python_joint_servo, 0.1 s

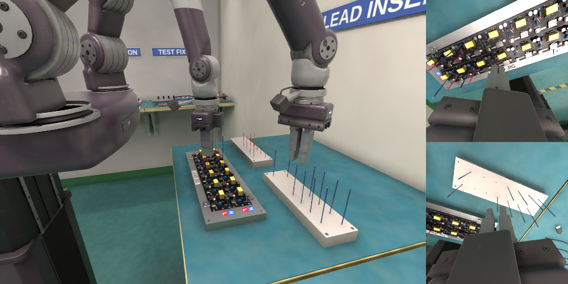R joints -6 39 22 81 0 39 -27, 512 -144 129, 0 0 -100, 54 -84 0, 12. L joints -34 22 35 107 0 16 2, 328 12 98, 0 0 -100, -53 -85 0, 0. Torso joints 883. Base. Camera 228 -516 326, 20 92 -35, 97 -22 -2
right.servo_j([-0.101, 0.677, 0.376, 1.410, -0.001, 0.676, -0.465])
right.gripper.move(0.012)
left.servo_j([-0.586, 0.386, 0.618, 1.865, -0.007, 0.272, 0.036])
left.gripper.move(0.000)
torso.move(0.883)
base.move(0.000, 0.000, 0.000)

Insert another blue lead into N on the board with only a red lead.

right.servo_j([-0.102, 0.695, 0.378, 1.400, -0.001, 0.666, -0.465])
left.servo_j([-0.585, 0.394, 0.618, 1.858, -0.006, 0.271, 0.035])
